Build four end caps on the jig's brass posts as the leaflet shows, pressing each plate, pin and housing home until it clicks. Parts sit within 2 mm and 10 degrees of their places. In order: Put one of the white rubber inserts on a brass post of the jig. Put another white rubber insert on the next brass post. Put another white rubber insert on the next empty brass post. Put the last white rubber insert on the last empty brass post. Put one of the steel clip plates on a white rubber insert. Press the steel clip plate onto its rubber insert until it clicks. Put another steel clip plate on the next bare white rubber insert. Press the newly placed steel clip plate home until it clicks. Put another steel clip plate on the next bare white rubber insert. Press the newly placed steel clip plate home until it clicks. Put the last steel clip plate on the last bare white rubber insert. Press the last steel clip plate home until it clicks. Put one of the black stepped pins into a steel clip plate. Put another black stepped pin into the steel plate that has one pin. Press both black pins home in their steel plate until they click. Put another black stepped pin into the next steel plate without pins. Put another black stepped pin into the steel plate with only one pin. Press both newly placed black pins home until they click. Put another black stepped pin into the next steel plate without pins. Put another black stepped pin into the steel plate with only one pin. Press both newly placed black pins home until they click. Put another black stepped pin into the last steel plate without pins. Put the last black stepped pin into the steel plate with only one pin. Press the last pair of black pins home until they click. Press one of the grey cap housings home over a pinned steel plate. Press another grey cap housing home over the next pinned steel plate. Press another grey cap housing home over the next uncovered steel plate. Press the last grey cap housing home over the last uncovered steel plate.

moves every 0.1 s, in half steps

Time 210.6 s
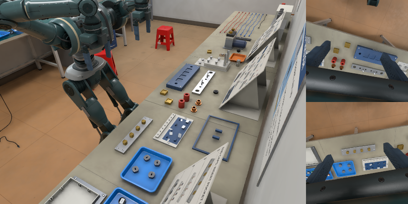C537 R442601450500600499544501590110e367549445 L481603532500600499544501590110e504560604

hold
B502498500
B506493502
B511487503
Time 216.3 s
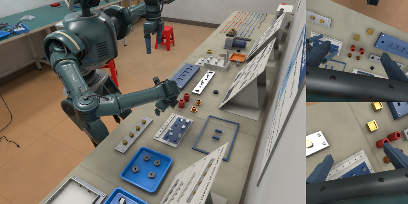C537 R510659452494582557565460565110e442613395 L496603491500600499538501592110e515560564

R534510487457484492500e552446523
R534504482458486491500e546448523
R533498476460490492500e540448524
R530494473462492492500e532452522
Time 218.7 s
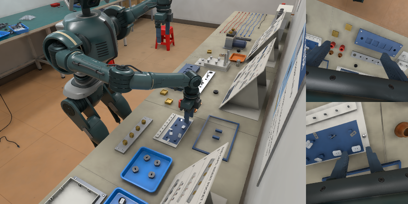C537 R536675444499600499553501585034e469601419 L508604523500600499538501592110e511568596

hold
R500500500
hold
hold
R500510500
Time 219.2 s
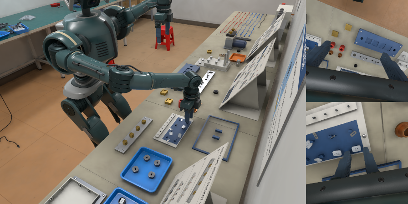C537 R536675444500600499553501585027e468601419 L508603523500600499538501592110e511568596

R500518500503502500500
R500516500
R498510499500500500500
hold
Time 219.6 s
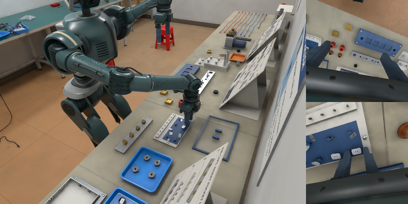C537 R536678444500600499554501584027e468603419 L508603523500600499538501592110e511568596

hold
R500500500500500500497
R500500500500500500496
hold
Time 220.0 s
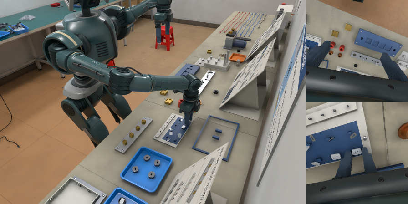C537 R536678444500600499554501584023e468603419 L508603523500600499538501592110e511568596

R501500498500500500497
hold
R500500500500500500497
hold
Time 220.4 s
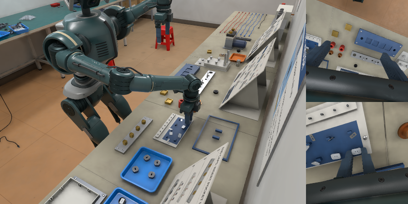C537 R536678444500600499554501584020e468603419 L508603523500600499538501592110e511568596

hold
R500500500500500500496
R500500500500500500509
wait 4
R500494500
R499486502
R489474501
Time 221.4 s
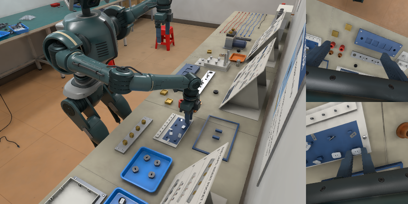C537 R536676444500600499554501584020e468603419 L508603523500600499538501592110e511568596

R473466498498500499500
R444468498498498496500
R416476497497498495500
R400482497495498493500
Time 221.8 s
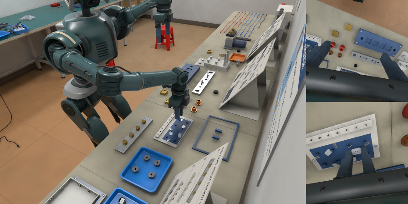C537 R522670444504600497553501585020e461597408 L508603523500600499538501592110e511568596

R398486497495498493500
R396490496497498495500
R396492496495498496500
R398492497494498495500
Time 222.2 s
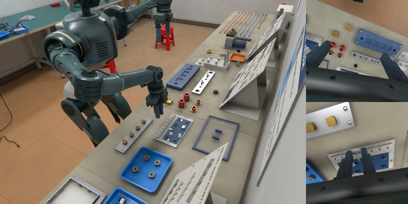C537 R499667443510599493551501586020e447593395 L508603523500600499538501592110e511568596

R405494498495498493500
R423496498498498496500e455490475
R447500497498498499500
R473506498
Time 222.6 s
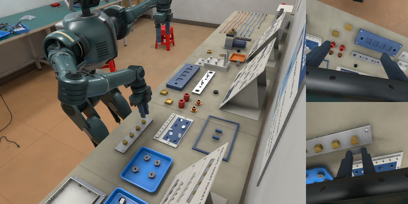C537 R485667443513599492550501587020e437591389 L508603523500600499538501592110e511568596

R490510499
R500508500500500500500
hold
hold
hold
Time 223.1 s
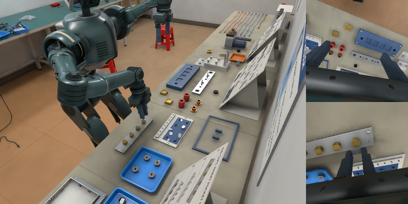C537 R484668443513599492550501587020e436592389 L508603523500600499538501592110e511568596

R500514500
R501528498
R501528498
R500520500
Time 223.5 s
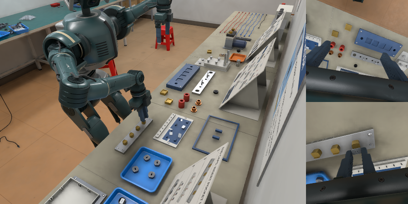C537 R485672443513599491550501587020e437594389 L508603523500600499538501592110e511568596

R499516502
R500510500
R498506499
R496502502
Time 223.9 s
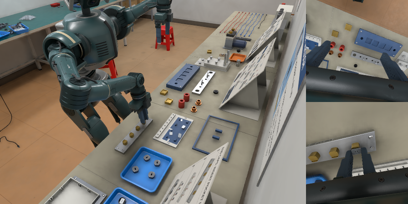C537 R484675443513599491550501587020e437595389 L508603523500600499538501592110e511568596

R496500505
hold
R497500503
R496500502
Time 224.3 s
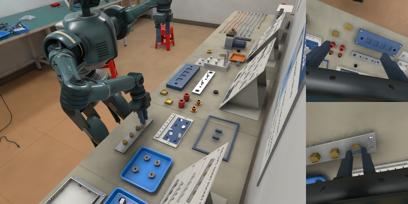C537 R484675443513599491550501587020e437596389 L508603523500600499538501592110e511568596

hold
hold
hold
R497500503499500502510
R496500502499500502505
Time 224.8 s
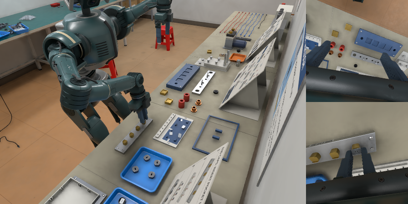C537 R484675443513599490550502587024e437596389 L508603523500600499538501592110e511568596

hold
R500500500
hold
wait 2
R500494500
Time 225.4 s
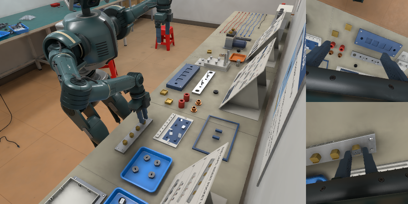C537 R483675443513599491550502587025e437596389 L508603523500600499538501592110e511568596

R503488500500500500503
R515484497502502501500
R532482493503504503500
R557486488503504505500
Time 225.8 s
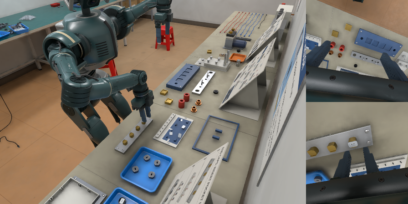C537 R489671442511599492552501586028e438594390 L508603523500600499538501592110e511568596

R578492485505504507500
R589498484505506507500
R592498484505506507500
R592500484505506507500
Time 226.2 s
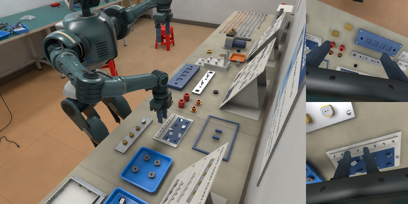C537 R508670438505600495555501583028e447595395 L508603523500600499538501592110e511568596

R592502484505506507500
R589504484505506507500
R585506483505506504500
R563512488503504503500
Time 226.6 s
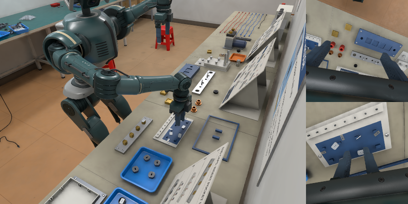C537 R527672435500600499559500581028e459598405 L508603523500600499538501592110e511568596

R538518493502502501500
R519516496
R507512498
hold
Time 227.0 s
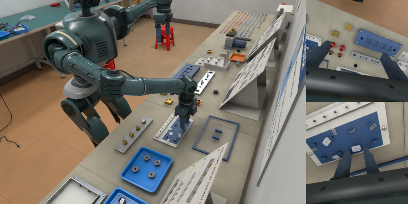C537 R530675434500600500559500581028e462601410 L508603523500600499538501592110e511568596

R498502499
hold
hold
hold
R500510500499500502500
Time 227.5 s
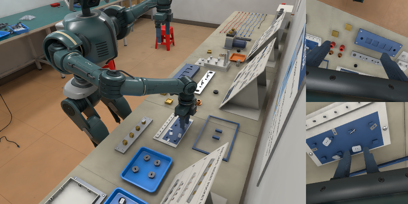C537 R530675434500600500559500581028e462601410 L508603523500600499538501592110e511568596

R500518500
R499518502499500502500
R500510500
hold
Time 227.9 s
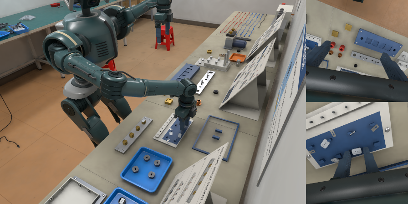C537 R530678434499600499559502581028e463602411 L508603523500600499538501592110e511568596

R500502500
R500502503500500500497
hold
R500500500
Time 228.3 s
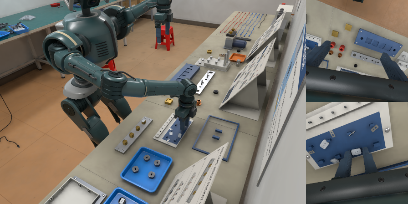C537 R530678434499600499559502581025e463603411 L508603523500600499538501592110e511568596

R498498499500500500497
hold
R500500500500500500497
hold
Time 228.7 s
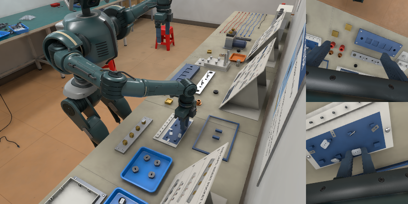C537 R530678434499600499559502581020e463602411 L508603523500600499538501592110e511568596

hold
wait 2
R500494500
R500486500
R490476499498500499500e490474487
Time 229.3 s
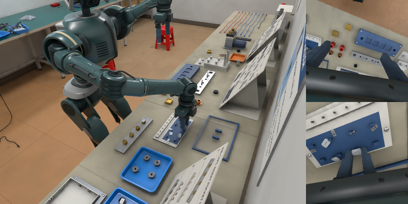C537 R530676434499600499559502581020e463602410 L508603523500600499538501592110e511568596

R473468498498498499500e481472473
R443472496498496496500e456470450
R415482496495496493500e438474437 Le499498502
R400490494495494493500e429480435
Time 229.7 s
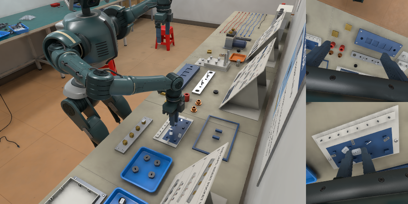C537 R515671434503600496557502582020e454595401 L508604523500600499538501592110e511568596

R397494494495494493500
R397498494495494493500
R399500496497494495500
R399502496497494495500
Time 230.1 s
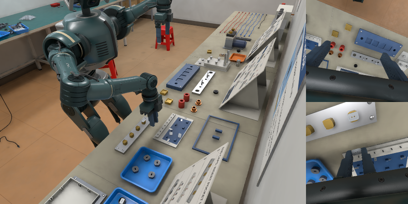C537 R493670433509599493553501585020e437593389 L508603523500600499538501592110e511568596

R405500495497494495500
R423502495497496495500
R447504497498498496500
R473508498
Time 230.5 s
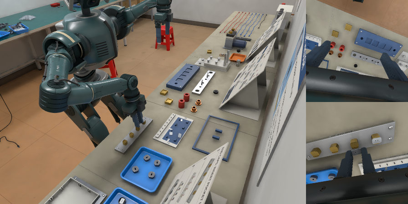C537 R478671432514599491551501586020e424594384 L508603523500600499538501592110e511568596

R492510501
hold
R500502500
hold
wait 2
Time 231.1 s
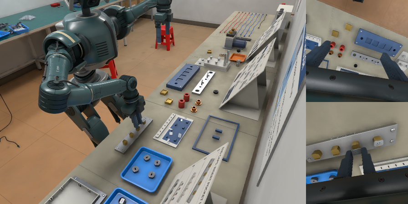C537 R478672432513599491551501586020e423594384 L508603523500600499538501592110e511568596

R501508498499498502500
R501514498
R500514500
R500510500
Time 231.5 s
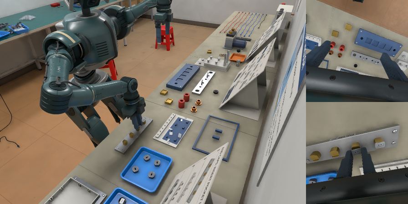C537 R478674432512599491550502587020e424595384 L508603523500600499538501592110e511568596

R497506500
R496502502e503492500
R495502503e506492502
Re502498501
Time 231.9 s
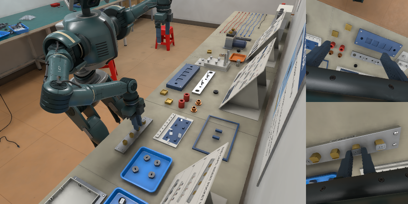C537 R477675432513599491550502587020e424595384 L508604523500600499538501592110e511568596

hold
R496500502
hold
hold
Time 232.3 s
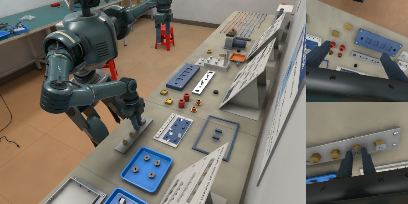C537 R477675432513599491550502587020e424595384 L508603523500600499538501592110e511568596

hold
R499502502500500500505
hold
R499500502
hold
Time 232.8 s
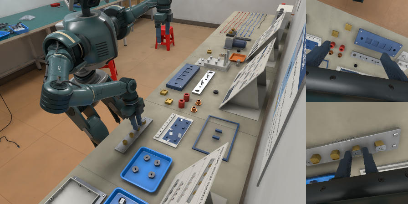C537 R477675433513599491550502587025e424595384 L508603523500600499538501592110e511568596

hold
hold
R500494500
R503488500500502500495
R517482496502514501500
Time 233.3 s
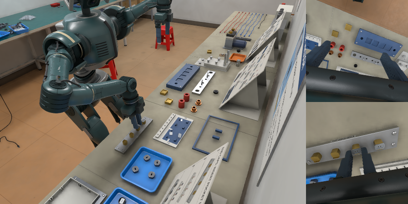C537 R477673433513599491551502586020e424594384 L508603523500600499538501592110e511568596

R536480491503530503500
R561486486506548502500
R580492483506562502500
R588498483507568504500
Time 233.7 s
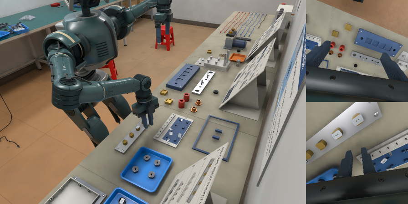C537 R492671429507599491580500559020e432594387 L508603523500600499538501592110e511568596

R589500481509570502500
R589500481509570502500
R586500481506570502500
R586504481506570502500
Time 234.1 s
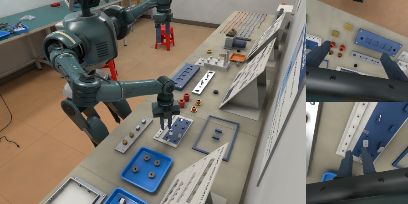C537 R511671425501600494600500509020e445596394 L508603523500600499538501592110e511568596

R584506482507564501500
R567514486506550500500e541512535
R543520489503534500500e528512526
R521518494e514506514
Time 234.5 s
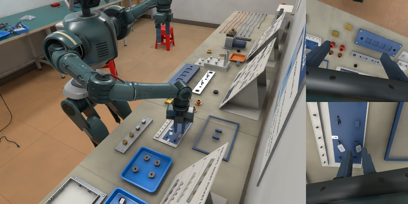C537 R524674422499600499597501475020e454600401 L508603523500600499538501592110e511568596

R507514498500504500500e503506505 L500500500
Re502506501
hold
hold
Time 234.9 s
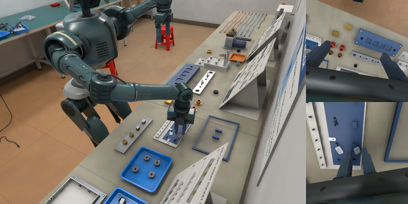C537 R524675422498600499597501475020e455601402 L508604523500600499538501592110e511568596

R498500499
hold
hold
R500510494501502498500
R499518492
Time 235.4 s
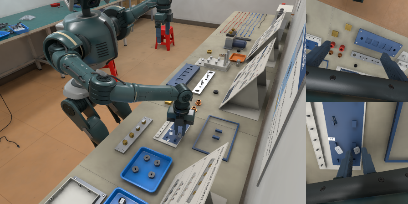C537 R524677421499600499597501474020e455601402 L508603523500600499538501592110e511568596

R500516494
R501510498
hold
hold
